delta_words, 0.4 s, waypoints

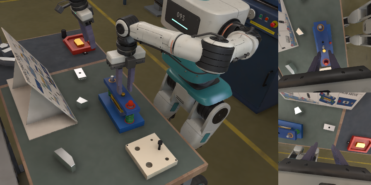R -177 599 1057, 18 98 11, -52 0 86, 61. L -13 643 794, -1 100 -1, 89 1 46, 32. Base. Camera 1634, 4 64 77, 100 -7 0

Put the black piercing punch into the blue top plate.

R right 1 near 1 tipaway 0 L right 49 up 24 near 67 tipaway 0 B499500500
